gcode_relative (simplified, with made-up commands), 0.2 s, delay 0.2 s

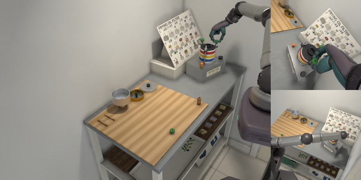R 355 -614 1114, 0 0 -100, 100 10 0, 19, tips 16 29 124, 24 62 125, 6 64 125, -10 40 63, -21 39 56. Base. Camera 198 854 1769, 39 -71 -59, -90 -42 -8

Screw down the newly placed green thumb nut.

G91 G1 X0.3 Y0.0 Z-0.3 A0.0 B0.0 C-17.8 S3.4
M100 (ring) 0.1 -0.1 -1.7
M100 (little) -0.7 -1.0 -0.7
